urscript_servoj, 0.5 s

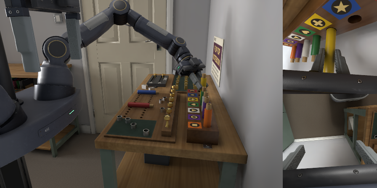R joints -23 2 -16 101 -20 80 11, 376 -251 1092, 0 0 -100, 0 100 0, 110. L joints 33 50 23 75 20 37 -90, 655 255 906, 50 -59 -64, 76 65 0, 20. Torso joints 499. Base. Camera 588 -552 1136, -21 92 -32, 98 21 -3
servoj([-0.4026, 0.0427, -0.2736, 1.7587, -0.3415, 1.3989, 0.1990]) # right
rq_move(0) # right
servoj([0.5798, 0.8658, 0.4084, 1.3025, 0.3439, 0.6502, -1.5788]) # left
rq_move(208) # left
set_torso([0.499])
set_base([0.000, 0.000, 0.0000])

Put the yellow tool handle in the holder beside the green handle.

servoj([-0.4026, 0.0431, -0.2736, 1.7579, -0.3413, 1.3997, 0.1988]) # right
servoj([0.6012, 0.9388, 0.4151, 1.2951, 0.3371, 0.6083, -1.6241]) # left
rq_move(231) # left
set_base([0.000, 0.000, -0.0004])
